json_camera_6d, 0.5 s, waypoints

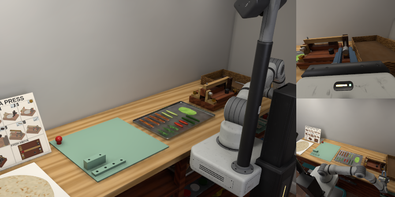R 652 -82 2159, -69 -31 66, 72 -25 64, 20. Base. Camera 890, 4 -92 -40
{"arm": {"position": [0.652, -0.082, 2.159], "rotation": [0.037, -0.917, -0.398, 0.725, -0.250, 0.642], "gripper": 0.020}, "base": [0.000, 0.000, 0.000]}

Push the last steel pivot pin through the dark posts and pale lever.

{"arm": {"position": [0.624, -0.094, 2.185], "rotation": [0.040, -0.915, -0.402, 0.728, -0.249, 0.639], "gripper": 0.000}, "base": [0.000, 0.000, 0.000]}
